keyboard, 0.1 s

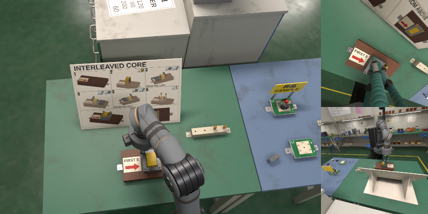R -3 1199 414, 0 100 1, 13 -1 99, 10. Base. Camera 2088, 5 89 45, 100 -5 0

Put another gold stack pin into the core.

> f3 x10
